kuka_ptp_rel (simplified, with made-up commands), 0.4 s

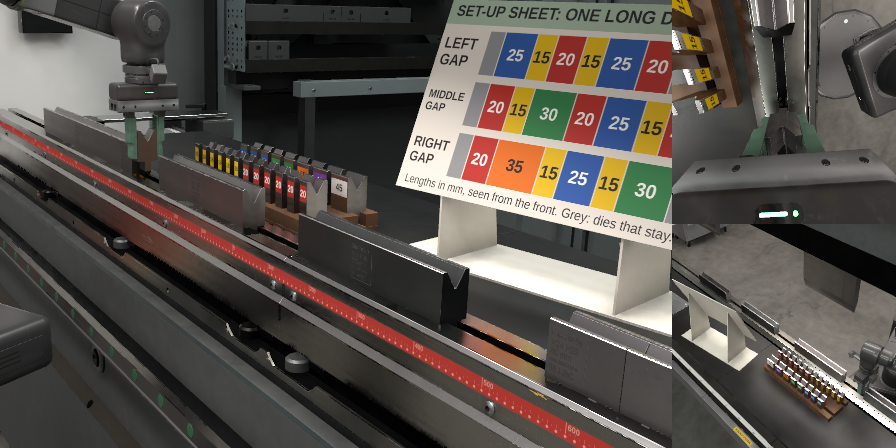R joints 12 9 97 0 75 103, 386 -138 69, 0 0 -100, -90 43 0, 36. Torso joints 349. Base. Camera -744 -1184 339, 84 48 -25, 50 -86 3

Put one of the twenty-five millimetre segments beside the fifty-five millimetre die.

PTP_REL {A1 0.00, A2 0.21, A3 0.32, A4 0.00, A5 -0.53, A6 0.00}
GRIP(0.0)
